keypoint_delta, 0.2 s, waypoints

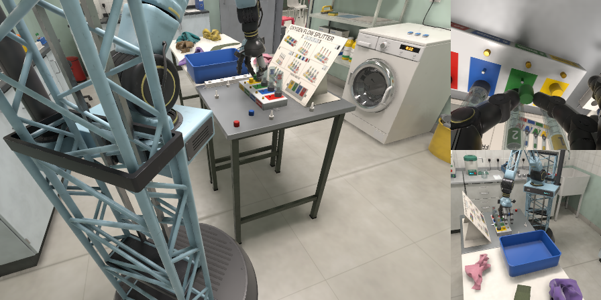R 126 388 1128, 15 97 18, -57 -6 82, 17, tips 0 -21 175, 30 95 176, 0 20 178, -30 106 171. Base. Camera 1290, -3 60 80, 100 5 0

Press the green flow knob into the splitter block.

R502518499495499509513501487t500522490i500499500m500465482r500495503 B500500500
